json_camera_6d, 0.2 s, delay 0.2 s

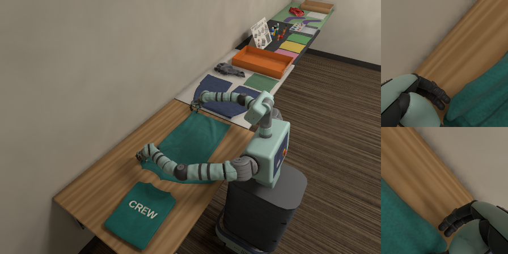R 33 -134 2018, 1 73 68, -83 -37 41, 36, tips 12 15 105, 18 63 105, 3 64 105. L -318 222 1636, 0 73 68, 83 38 -41, 36, tips 12 -15 104, 18 -64 105, 3 -63 105. Base. Camera 1302, 0 -73 -68
{"right": {"position": [0.033, -0.134, 2.018], "rotation": [-0.554, 0.572, -0.605, -0.832, -0.373, 0.410], "gripper": 0.036, "thumb": [0.012, 0.015, 0.105], "index": [0.018, 0.063, 0.105], "middle": [0.003, 0.064, 0.105]}, "left": {"position": [-0.318, 0.222, 1.636], "rotation": [0.557, -0.566, 0.607, 0.830, 0.381, -0.407], "gripper": 0.036, "thumb": [0.012, -0.015, 0.104], "index": [0.018, -0.064, 0.105], "middle": [0.003, -0.063, 0.105]}, "base": [0.000, 0.000, 0.000]}

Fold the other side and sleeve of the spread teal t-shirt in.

{"right": {"position": [0.031, -0.137, 2.017], "rotation": [-0.554, 0.572, -0.605, -0.832, -0.373, 0.410], "gripper": 0.043, "thumb": [0.013, 0.011, 0.105], "index": [0.018, 0.068, 0.105], "middle": [0.003, 0.068, 0.105]}, "left": {"position": [-0.320, 0.220, 1.634], "rotation": [0.557, -0.566, 0.607, 0.831, 0.380, -0.407], "gripper": 0.044, "thumb": [0.012, -0.010, 0.104], "index": [0.018, -0.067, 0.105], "middle": [0.003, -0.068, 0.105]}, "base": [0.000, 0.000, 0.000]}
